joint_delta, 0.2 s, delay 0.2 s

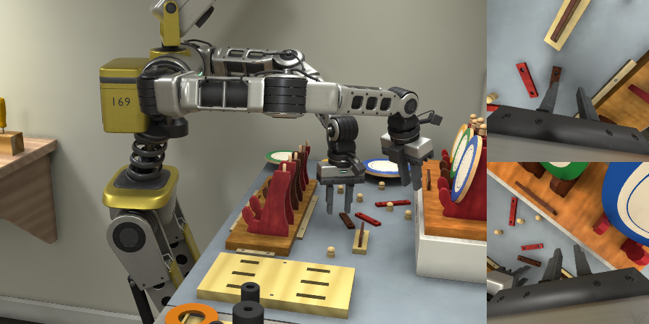R joints 96 28 -105 62 -77 63 -7, 623 -167 153, 24 20 -95, 62 -78 -1, 23. L joints 91 -9 -118 60 -74 66 166, 469 -75 47, 0 0 -100, -98 -18 0, 35. Torso joints 437. Base. Camera 296 -1525 640, -5 95 -31, 100 5 0

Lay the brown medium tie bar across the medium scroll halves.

R500500500501500500500500 L489519504459504510429500 B500500500
